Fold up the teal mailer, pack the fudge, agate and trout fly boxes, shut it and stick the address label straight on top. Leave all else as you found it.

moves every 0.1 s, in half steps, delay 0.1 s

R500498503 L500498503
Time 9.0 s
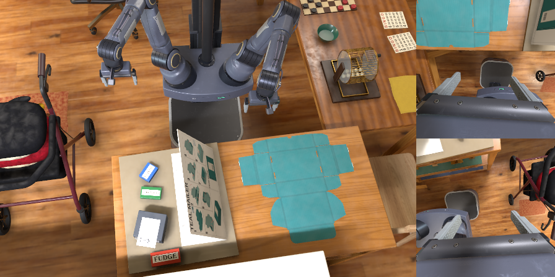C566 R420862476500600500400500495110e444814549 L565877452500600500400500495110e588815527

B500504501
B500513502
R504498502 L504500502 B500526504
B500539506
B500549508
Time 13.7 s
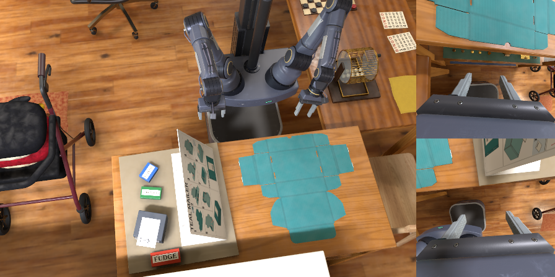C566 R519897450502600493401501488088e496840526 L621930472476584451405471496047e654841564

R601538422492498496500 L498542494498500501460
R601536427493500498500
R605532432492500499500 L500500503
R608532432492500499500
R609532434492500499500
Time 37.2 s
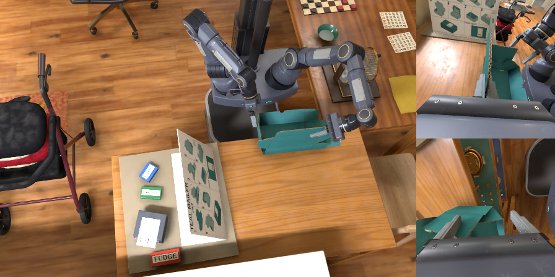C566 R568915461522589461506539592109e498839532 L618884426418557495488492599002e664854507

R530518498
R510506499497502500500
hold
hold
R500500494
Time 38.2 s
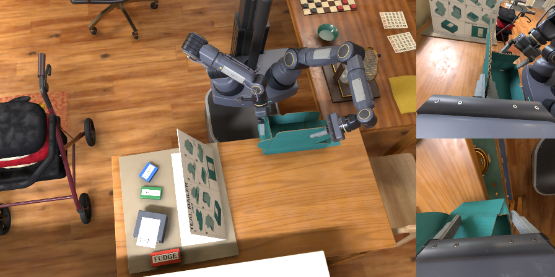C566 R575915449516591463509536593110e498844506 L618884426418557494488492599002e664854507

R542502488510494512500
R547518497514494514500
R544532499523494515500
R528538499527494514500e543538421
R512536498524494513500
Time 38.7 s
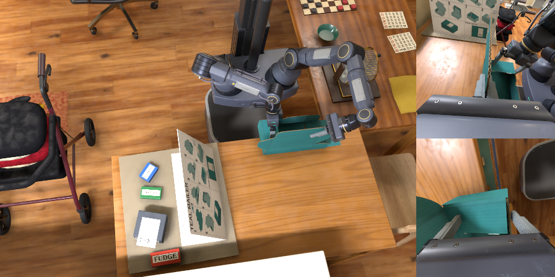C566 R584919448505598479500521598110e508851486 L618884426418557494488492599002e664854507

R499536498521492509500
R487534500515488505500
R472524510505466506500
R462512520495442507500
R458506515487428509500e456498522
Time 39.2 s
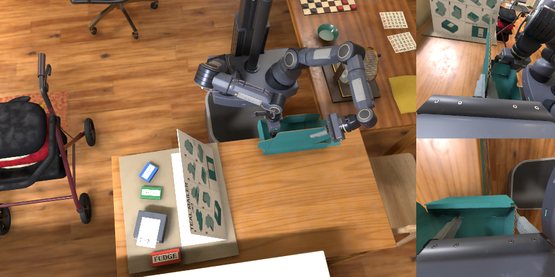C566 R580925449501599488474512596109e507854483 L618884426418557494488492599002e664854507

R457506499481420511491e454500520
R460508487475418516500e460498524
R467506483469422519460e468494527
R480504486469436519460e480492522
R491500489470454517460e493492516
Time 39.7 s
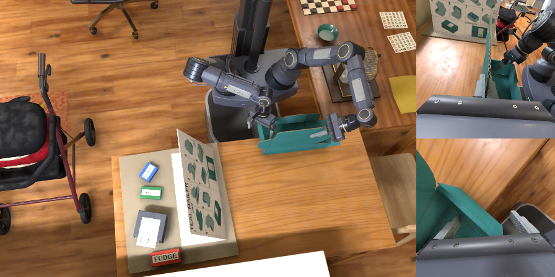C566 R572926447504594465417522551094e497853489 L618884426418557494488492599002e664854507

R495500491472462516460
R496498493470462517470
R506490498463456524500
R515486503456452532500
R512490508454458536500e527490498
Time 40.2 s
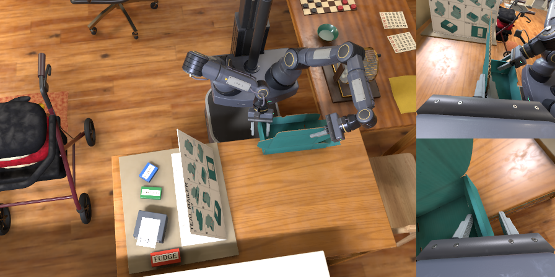C566 R573925445506579438401513506050e498850494 L618884426418557495488492599002e664854507

R506500510458468533500e531498484
R501510504473484520500
R498516494
R486512483
R476504478
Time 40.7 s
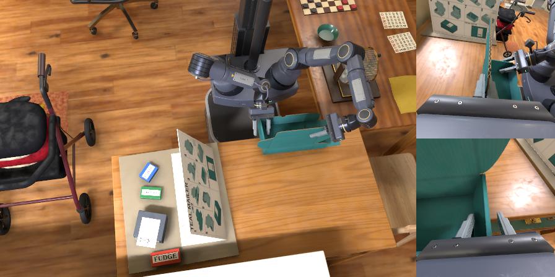C566 R573927444505566425400497491050e502850491 L618884426418557495488492599002e664854507

R473500478500500500500
R476498481
R478498487
R479500491504504502500
R484502490526504506500
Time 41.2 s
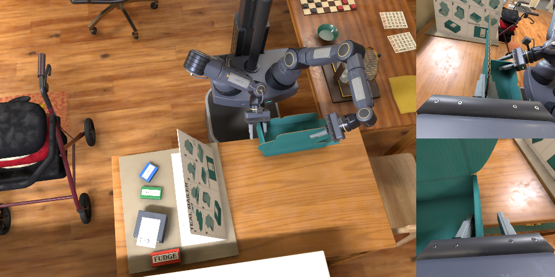C566 R569927441506567426401497490051e498849494 L618884425418557491484493599002e664853508

R489502491546504508500
R495502494538504505500
hold
R496508498
R496514495
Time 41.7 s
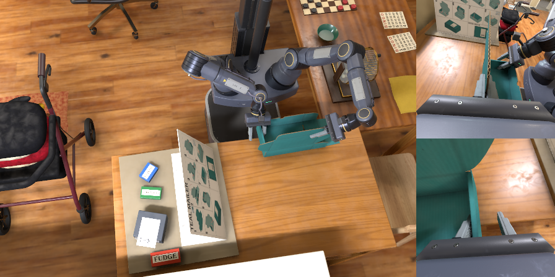C566 R568928440503582443401496489050e496851493 L618884425418557491484493598002e664853508

R496518495e500512482
R496516498
R496518498
R496520498
R496520498
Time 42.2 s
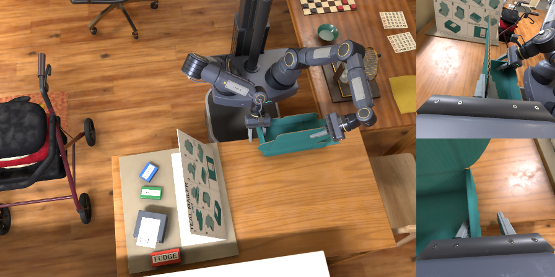C566 R568930439503582443401497490050e496852491 L618884425418557491484493599002e664853508

hold
hold
hold
R490516495495502510500
R488514495495502515500
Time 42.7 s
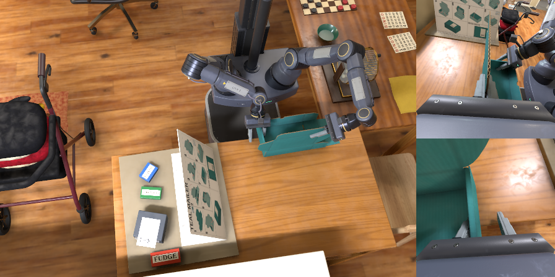C566 R568930439502583444401496490050e497852490 L618884425418557491484493599002e664853508

R485516495493502516500
R482518494493504514500
R482522494495504512500
R482524494
R482526494
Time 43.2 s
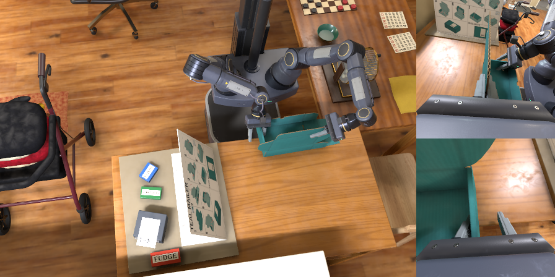C566 R568930439499582443401491488051e498852490 L618884425418557491484493599002e664853508

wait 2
R489508496497502505500
R497494497497498503500
R500486487496498498500
R503484479498498494500
R501490476498498494500
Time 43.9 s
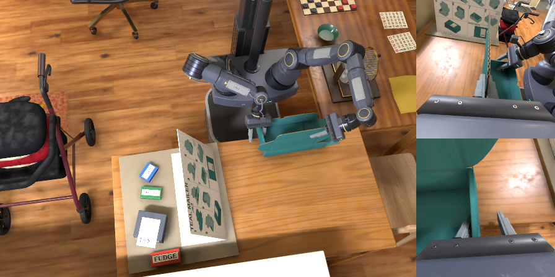C566 R568929438502582443401493485050e497852491 L618884425418557491484492598002e664853508

R496494477499500496500
R491496484
R487500490
R486506493
R486512496e495508491
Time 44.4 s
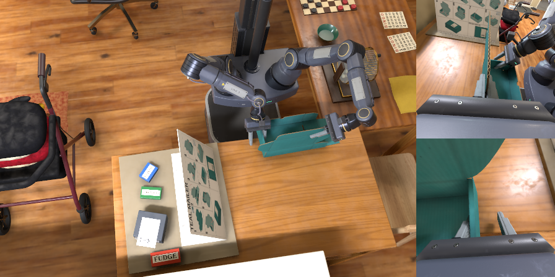C566 R568928435506582444401496484051e495853491 L618884425418557491484493598002e664853509

R486518496
R483522496
R483524496
R482526497
hold
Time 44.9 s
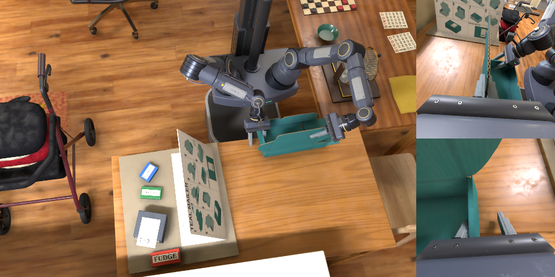C566 R568929434507582443401497483051e494853490 L618884425418557491484493598003e664853509

hold
R482522494
hold
hold
R482524494
R484528493496502508500
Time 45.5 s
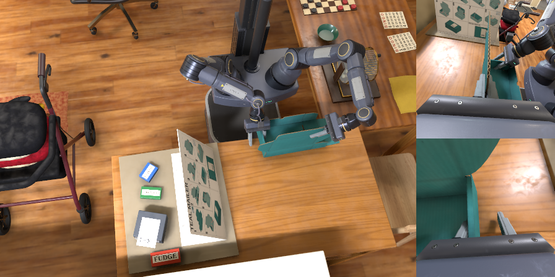C566 R568930435507583444401498484051e494854490 L618884425418557491484493598003e664853509

R484532493
R485532495495504510500
R484532493495504510500
hold
hold
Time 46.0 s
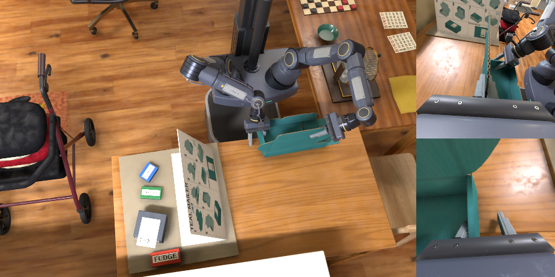C566 R568930435507583445401497483051e495854489 L618884425418557491484493598003e664853509

R492510499495504507500
R500490506493502504500
R503478513479502500500
R504472520465502496500
R499478527462500495500
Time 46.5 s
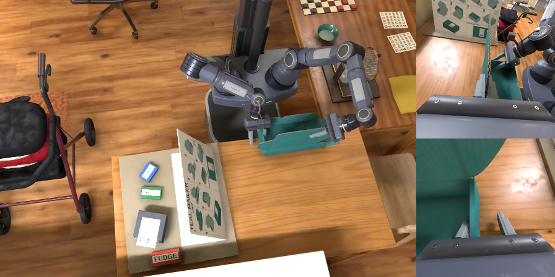C566 R569927437508577437401497484050e495851494 L618884426418557494487492599002e664854507

R498486528465500496500
R498500520479500497500
R498510504
R498510491
R494510484
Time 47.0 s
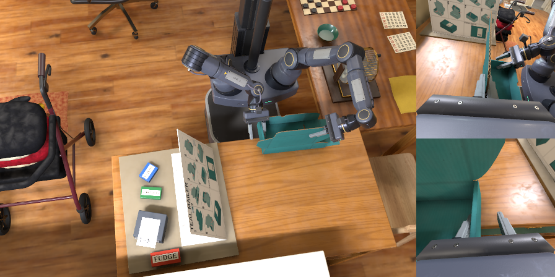C566 R569926440511566426401498484050e496848498 L618884426418557495488492599002e664854507

R491508477
R488506476
R483506480
R481506484e492506494
hold
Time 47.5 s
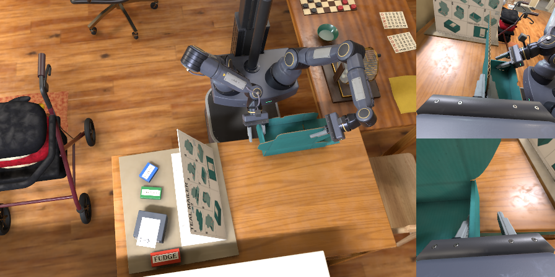C566 R568926437512566426401498483051e495849498 L618884425418557492484492598002e664853508

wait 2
R491506492
R495504491
R492506491
R487506488501504504500
R482508489521506509500
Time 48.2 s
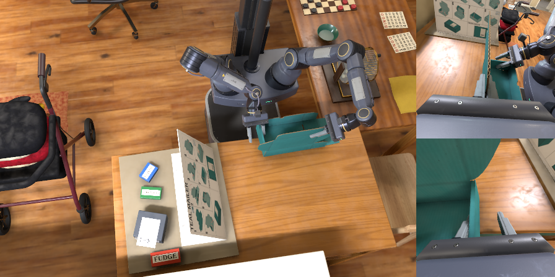C566 R568926437512566426402498482051e495849497 L618884425418557491484492598002e664853509

R485510492539506512500
R489518493535506510500
R488526492521506509500
R488528492
R489524493
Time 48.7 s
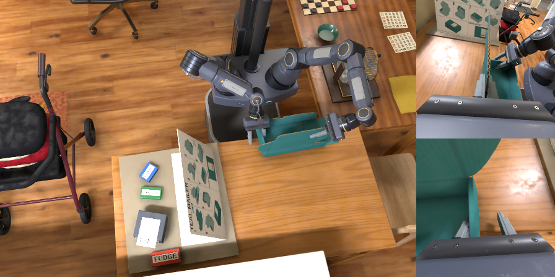C566 R568929435507581442402497483051e495851493 L618884425418557491484492598003e664853509

R488526495
R488528495
hold
R486524493
hold
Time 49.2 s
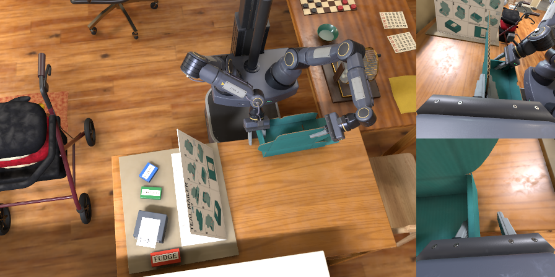C566 R568930436507582444401497483051e495852492 L618884425418557491484492598003e664853509

hold
hold
hold
hold
hold
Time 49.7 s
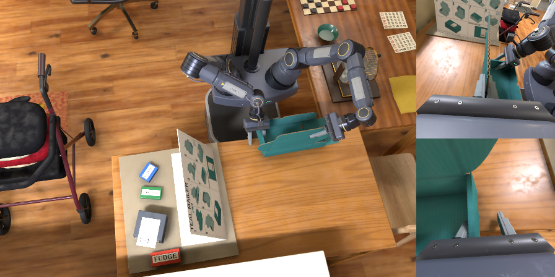C566 R568930436507583444401497484051e495852492 L618884425418557491484492598003e664853509

R485522492495502507500
R481524490496502508500e501512483
R481528490496502508500
R481530490
R481532490
hold
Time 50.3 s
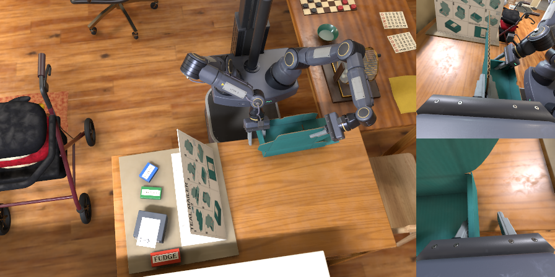C566 R568930436507583444402497483051e495853491 L618884426418557491484493598003e664853509

hold
R481534490
R481536490494502508500
hold
R480536488
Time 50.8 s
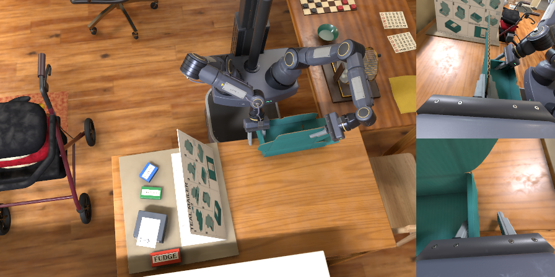C566 R568931436507583445402497483051e495853491 L618884426418557491483493598003e664853509

hold
hold
R489528491493502504500
R496520493494500500500
R499510493
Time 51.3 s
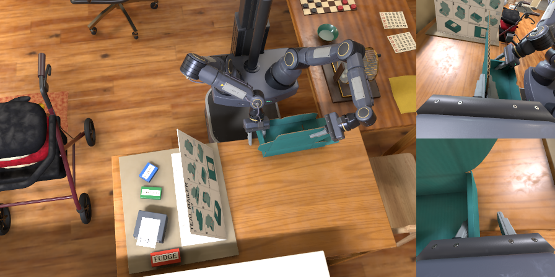C566 R568931436508584447402499482050e494853491 L618884425418557491484492598003e664853509

R499498493491500502500
R502488490492500499500
R502480490495500497500
R502482493496500495500
hold
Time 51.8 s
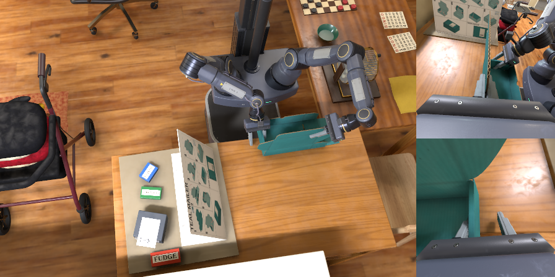C566 R569928435510583444402500482050e494852493 L618884425418557492485492599002e664854508

hold
hold
R506502498500502500500
R513506494500506500485
R524502479
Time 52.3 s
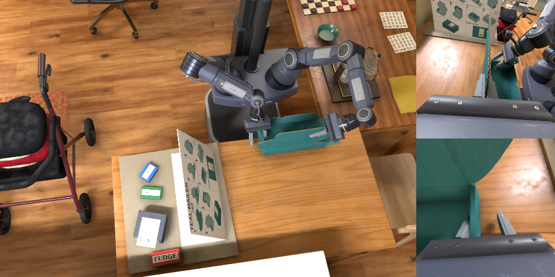C566 R570928434509582443401500484050e496852491 L618884426418557494487492599002e664854507

R528498465
R519498473
hold
hold
hold
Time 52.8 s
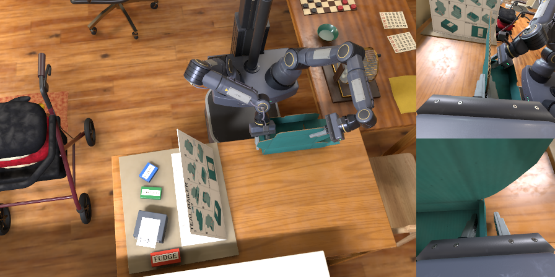C566 R574928429509582444401500485036e499855486 L618884426418557495487491599002e664854507

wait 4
R503498500
hold
hold
R500500503
hold
R500500503500500500471
R501504507500504500500
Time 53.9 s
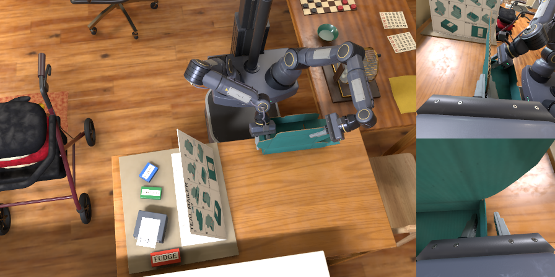C566 R574928429509582444401500485036e499855486 L618884426418557495488491599002e664854507

R501510510500508500500 L503516500504500499534
R501508507 L503510500
L501502502
L503500503503500500500
L508490504500500503500
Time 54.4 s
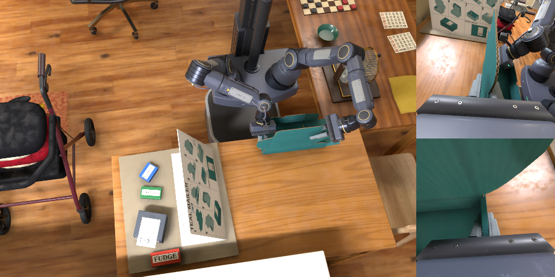C566 R574929430507582443401500488009e500855485 L618885426418557496488490599031e664854507

R498504504e498506491 L552476506500498513500
R500508503 L594462512503496521500
R500510503 L606462523507486520500
L591466536514476514500
R499510498 L550480549524464503500
